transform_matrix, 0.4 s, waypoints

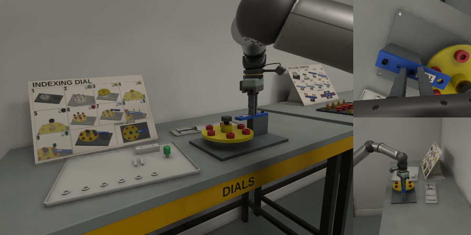R 23 -511 108, 0 0 -100, 88 47 0, 19. Camera 587 10 260, -42 -88 -22, -89 44 -6
matrix: -0.468 0.883 0.003 0.023 0.883 0.468 -0.002 -0.511 -0.003 0.002 -1.000 0.108; gripper: 0.019

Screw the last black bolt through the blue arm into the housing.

matrix: -0.922 0.388 0.004 0.023 0.388 0.922 0.000 -0.510 -0.004 0.002 -1.000 0.108
